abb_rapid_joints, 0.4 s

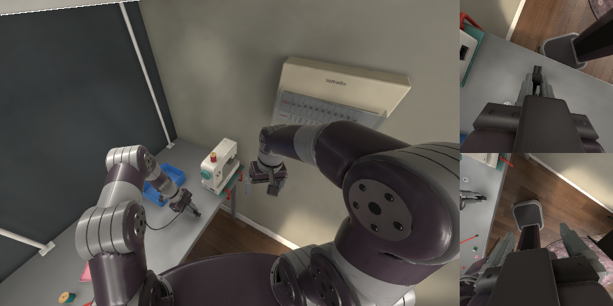R joints -7 -9 10 125 0 53 7, 312 -159 329, 0 0 -100, 0 -100 0, 94. L joints 4 44 32 87 -139 -41 23, 396 115 46, -22 -44 -87, -90 44 0, 19. Torso joints 749. Base. Camera 22 -10 825, 68 -9 -72, -13 -99 0
T_ROB_R: MoveAbsJ [-6.7,-8.5,9.9,125.4,0.0,53.3,6.7], vmax, fine, tool0;
T_ROB_R: g_MoveTo 94.0;
T_ROB_L: MoveAbsJ [3.6,44.3,32.1,86.7,-138.9,-40.6,23.2], vmax, fine, tool0;
T_ROB_L: g_MoveTo 18.6;
Set_torso [748.8];
Set_base [0.0,0.0,0.0];

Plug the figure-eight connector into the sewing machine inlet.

T_ROB_L: MoveAbsJ [3.4,37.0,38.1,91.9,-115.0,-33.2,24.7], vmax, fine, tool0;
T_ROB_L: g_MoveTo 0.0;
Set_base [0.1,0.0,0.0];
